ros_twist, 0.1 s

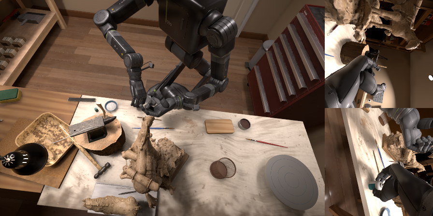R 412 121 41, 32 -5 -95, 14 99 0, 23, tips 15 26 124, 21 64 125, 4 63 125, -12 58 122, -28 60 109. L 433 239 238, 49 -60 63, -86 -24 44, 27, tips 15 -18 124, 15 -76 125, 6 -43 75, -10 -40 67, -22 -39 59. Camera 613 511 785, -34 -33 -88, -77 63 6

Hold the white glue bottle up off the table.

right_twist: {linear: {x: 0.007, y: 0.007, z: 0.050}, angular: {x: 0.00, y: 0.00, z: 0.00}}
right_gripper: {position: 0.008}
right_thumb: {thumb_x: 0.000, thumb_y: 0.000, thumb_z: 0.000}
right_index: {index_x: 0.000, index_y: 0.000, index_z: 0.000}
right_middle: {middle_x: 0.000, middle_y: 0.000, middle_z: 0.000}
right_ring: {ring_x: 0.000, ring_y: 0.000, ring_z: 0.000}
right_little: {little_x: 0.000, little_y: 0.000, little_z: 0.000}
left_twist: {linear: {x: 0.036, y: -0.041, z: 0.000}, angular: {x: 0.00, y: 0.00, z: 0.00}}
left_gripper: {position: 0.027}
left_thumb: {thumb_x: 0.000, thumb_y: 0.000, thumb_z: 0.000}
left_index: {index_x: 0.000, index_y: 0.000, index_z: 0.000}
left_middle: {middle_x: 0.000, middle_y: 0.000, middle_z: 0.000}
left_ring: {ring_x: 0.000, ring_y: 0.000, ring_z: 0.000}
left_little: {little_x: 0.000, little_y: 0.000, little_z: 0.000}
